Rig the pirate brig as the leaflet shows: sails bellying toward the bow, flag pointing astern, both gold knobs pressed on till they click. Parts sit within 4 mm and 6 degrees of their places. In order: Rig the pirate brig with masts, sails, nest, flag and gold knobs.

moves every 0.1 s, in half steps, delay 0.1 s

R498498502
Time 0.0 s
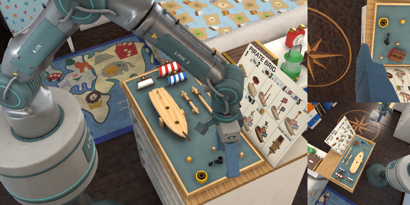C546 R523705393499600500487500599090e450582410

E497510
E491534
E481567
E472600
E465624
E463633
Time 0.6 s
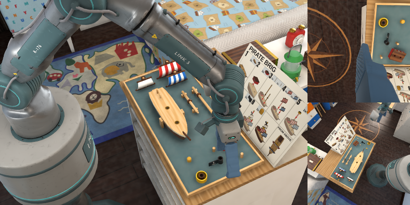C546 R523705393499600500487500599090e450582410

E465625
E472601
E482566
hold
hold
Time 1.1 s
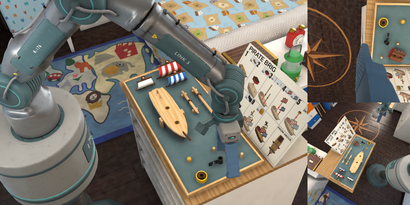C546 R523705393499600500487500599090e450582410

hold
hold
hold
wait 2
B498507500
B494521500
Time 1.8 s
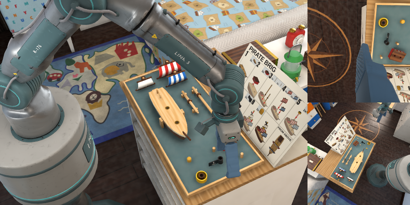C546 R523705393499600500487500599090e450582411

B490536500
B487545500
R495494507 B486548500
B487543501
B491531501
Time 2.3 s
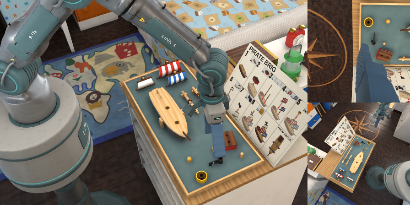C546 R514704413499600500487500599090e441582432

B496515500
hold
hold
hold
hold
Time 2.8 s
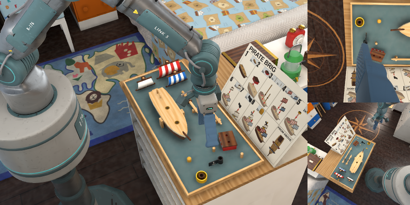C546 R513705418499600500487500599090e439582435

hold
hold
hold
hold
R498502502e504510501
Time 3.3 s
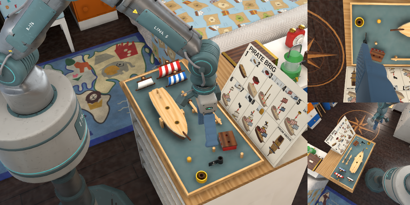C546 R512705418499600500487500599090e439582435

R497514504e504522501
R496530503e504538501
R496542501e504548501
R498550502e508554499
R498552502e510552499
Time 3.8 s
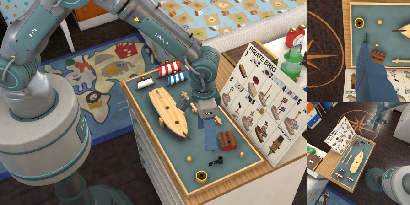C546 R512713418499600500487500599090e440591435

R498542502e506546499
R498536502e504544501
R498536502e504544501
R498538502e504546501
R498540502e504546501
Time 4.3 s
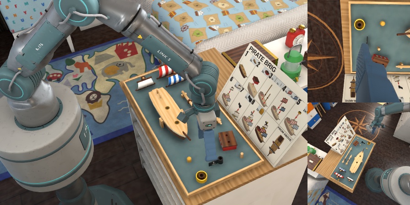C546 R512725418499600500487500599090e440602435

R496540501e504546501
R496536501e504544501
R498536502e504544501
R498534502e502544500
R498526502e500540502
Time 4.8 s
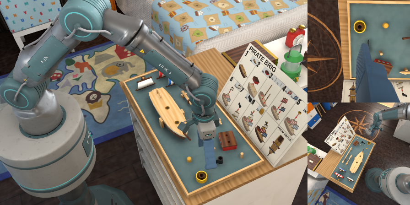C546 R512736418499600500487500599090e440613435

R498510502e500524502
hold
hold
hold
R498500502
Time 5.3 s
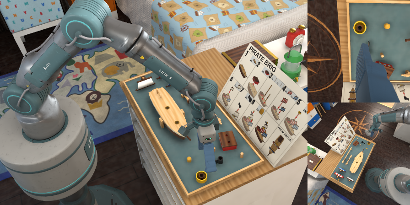C546 R512738418499600500487500599090e439615435

R498498502500500500487
R499500506500496500500
R501502510500492500500
R504508517500484500500
R508512526500476500500
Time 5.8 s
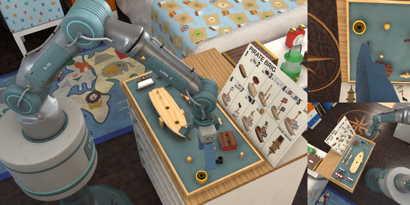C546 R513739419499600500483499599077e440616436

R512516533500468498500
R514518536499464498500
R514518536498464499500
R516518536500464500500
R516518536500462500500
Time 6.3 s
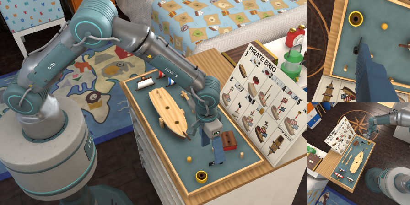C546 R517744428499600500454500589077e444620440

R515518538501462498500
R517518540501464498500
R516518538500464500500
R516518539500464500500
R517520537500464500500
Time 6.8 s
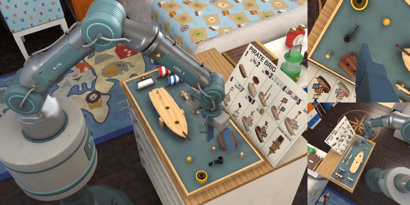C546 R522750437499600500426500567077e449625445

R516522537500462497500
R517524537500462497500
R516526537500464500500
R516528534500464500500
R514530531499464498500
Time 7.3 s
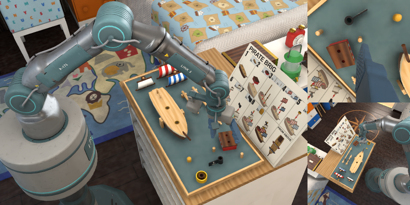C546 R527757447499600500408499538077e454632450

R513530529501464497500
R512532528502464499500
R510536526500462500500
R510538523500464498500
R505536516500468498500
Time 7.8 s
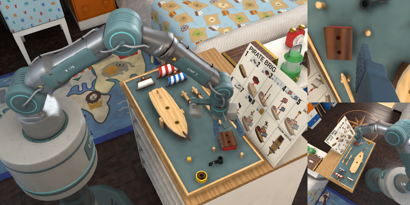C546 R531766454500600500400500504077e459640454

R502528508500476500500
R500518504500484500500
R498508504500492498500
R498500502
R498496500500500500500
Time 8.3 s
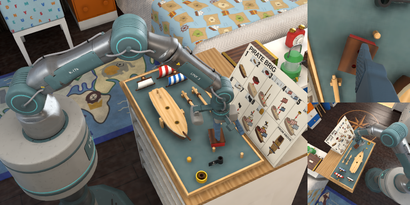C546 R532772456500600500401500488077e461643454

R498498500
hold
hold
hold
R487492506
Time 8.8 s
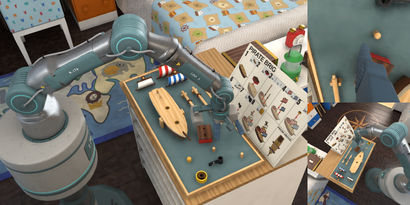C546 R532772456500600500401500488077e461643454

R472486513500502500500
R448478526500506500500
R431476536500508500500
R421486542500508500500
R424502539500506502500
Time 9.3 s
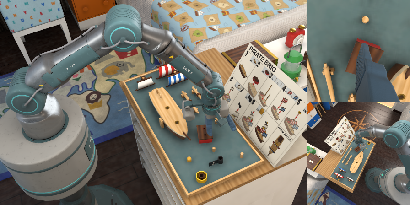C546 R520769462500600500400500492077e455632459

R446516528500504502500
R471520516502504502500
R488512505
hold
R496498500500500500500
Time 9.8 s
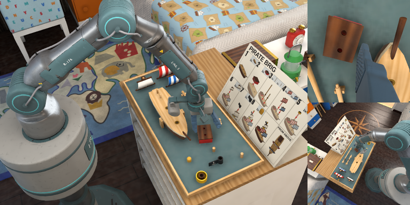C546 R510772468499600500400499496077e454631461

hold
hold
hold
hold
R498496500
R498494500
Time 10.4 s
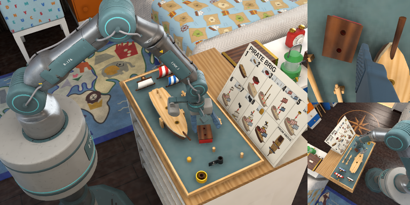C546 R510772468499600500400499496077e454631461

hold
hold
hold
R498508498
R498520498
R498534498498500500500
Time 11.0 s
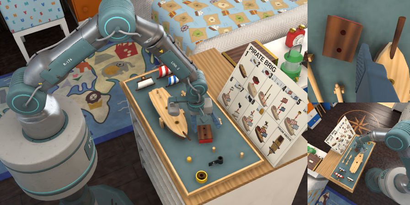C546 R510773467499600500400499496077e454633461

R500540500
R500534500
R502520500
R502512500
R502508500
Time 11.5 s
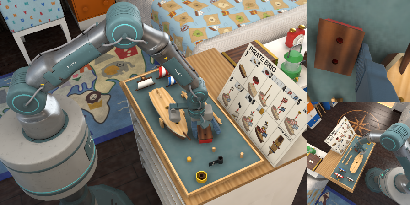C546 R511782467499600500400499496077e458639462

hold
hold
R498498500500500500464
hold
hold
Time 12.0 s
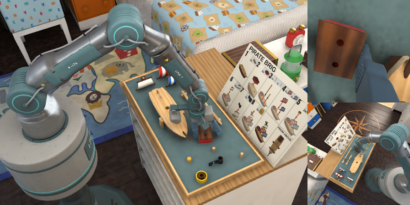C546 R511783467499600499400499496069e458639462

hold
hold
hold
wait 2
R496486500
R496472502500498500500
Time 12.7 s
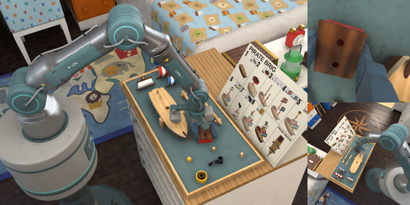C546 R511782467499600499400499496058e458639462

R491450516500492500500
R483434531500488500500
R469428550500486500500
R456434564500484500500
R445444572500484500500
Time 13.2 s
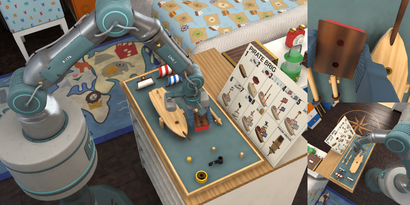C546 R505767477500600499401500485058e449626467

R438452574500484500500
R434460573502486502500
R429468573502488502500
R425476572502488500500
R423482573502488501500
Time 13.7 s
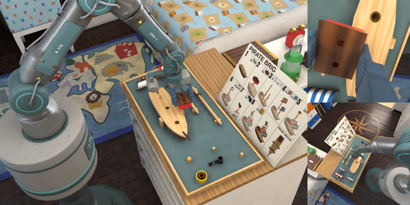C546 R487758497500600499404500472058e436615478

R423490572502488501500
R424498568501488503500
R430510565501488503500
R437520556502490501500
R458524537502492501500
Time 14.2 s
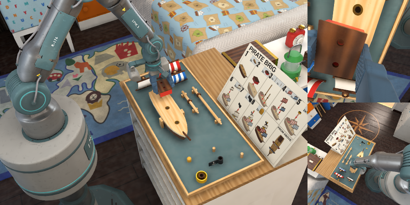C546 R469759515500600499407500462058e427612489

R477520519
R493510506502498501500
R497502501
hold
hold
R497506497
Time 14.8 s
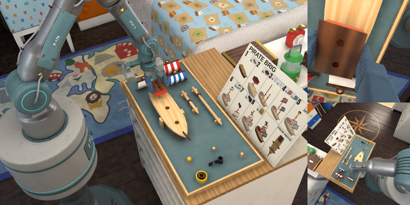C546 R466762518499600500408499460058e428614492

R498516495498500499500
R500520496
R501520498
R499518497
R497516497
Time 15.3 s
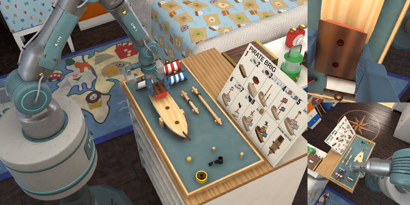C546 R466767517499600499408499460058e431618494

R498514499
R498512499500500500514
R499506497
hold
hold
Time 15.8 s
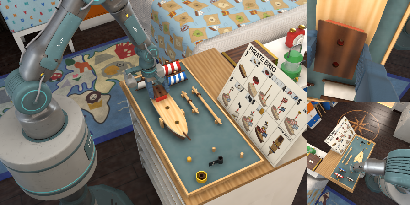C546 R466771517499600499408499460071e432620495

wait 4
R497496497
hold
hold
hold
R496488498
R494476498502500501500
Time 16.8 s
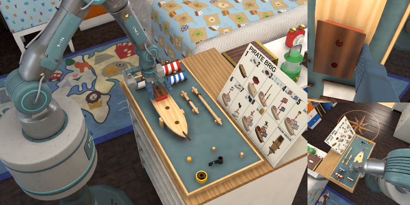C546 R466770517499600499408499460072e432619495

R495456496
R502440494502500501460
R526440490508500501460
R550454480513500506460
R574474471515500506462
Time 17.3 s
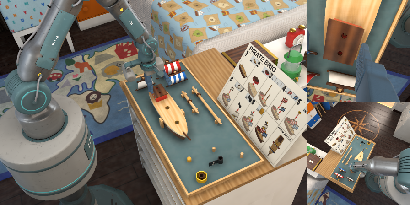C546 R469758516498600503408500460053e429612487

R587492466517500507500
R591508466517500507500
R589520467517500507500
R584534471517500505500
R582542477517500505500
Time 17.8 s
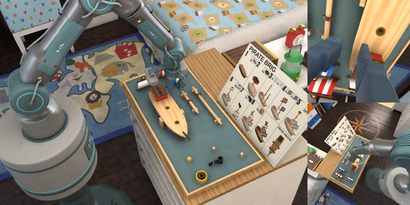C546 R492759508490598518408499460027e444623476

R572548485517500505500
R558550492515502505500
R536542498510502502500
R514528502506500501500
R503512503
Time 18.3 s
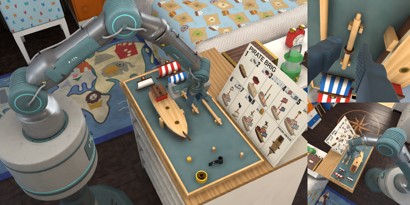C546 R508772505485594530408499460027e457639472

hold
hold
hold
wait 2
R497498501
hold
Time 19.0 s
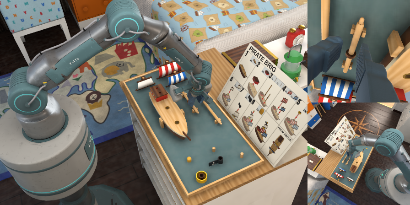C546 R508773506486594531408500460027e457639472

hold
hold
R497506503
R494516508502502501500
R493528512
R493534512
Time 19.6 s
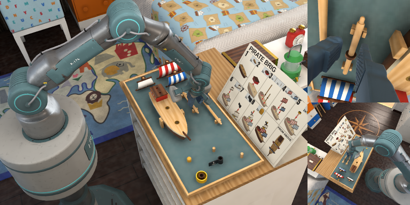C546 R507777507486594532408499460027e458642473

R495530511
R497520507
R500508504
R499506502
hold
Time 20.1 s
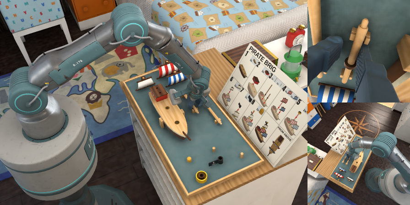C546 R507782509486594532408499461027e459646475

hold
hold
R498496499501500498473
hold
R498498499500500500500
R498498499
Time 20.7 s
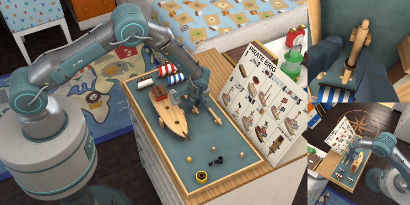C546 R507782510486594532408500460015e459646475

hold
hold
hold
hold
R498484499
R498472499498500499500
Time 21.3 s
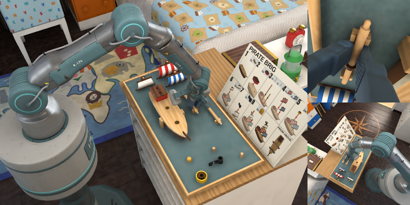C546 R507782510486594532408500460010e459646475

R496460494489500495500
R495454491478500490500
R494448489469500487500
R494448484465500485500
R493448482463500484500
